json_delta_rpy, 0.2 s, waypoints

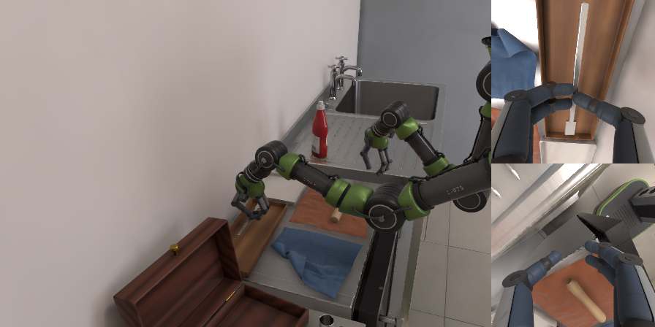R 402 -357 75, -3 1 -100, -80 60 3, 34, tips 0 -26 145, 12 25 147, -12 25 147. L 758 33 70, 0 0 -100, 99 -10 0, 0, tips 0 9 128, 12 -8 130, -12 -8 131. Base. Camera 413 1146 856, 27 -85 -46, -96 -28 -5

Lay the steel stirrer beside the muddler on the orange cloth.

{"right": {"position": {"x": -0.3, "y": 0.0, "z": 0.1}, "grip": 0.21, "thumb": {"thumb_x": 0.0, "thumb_y": 3.5, "thumb_z": 0.0}, "index": {"index_x": 0.0, "index_y": -4.4, "index_z": 0.0}, "middle": {"middle_x": 0.0, "middle_y": -4.4, "middle_z": 0.0}}, "left": {"position": {"x": -42.7, "y": -27.7, "z": 5.0}, "rotation": {"roll": -0.1, "pitch": -1.5, "yaw": -0.5}, "thumb": {"thumb_x": 0.0, "thumb_y": -8.9, "thumb_z": -5.9}, "index": {"index_x": 0.0, "index_y": 6.1, "index_z": -4.0}, "middle": {"middle_x": 0.0, "middle_y": 6.2, "middle_z": -3.3}}, "base": {"forward": 0.1, "left": 0.0, "turn_left": 0.0}}
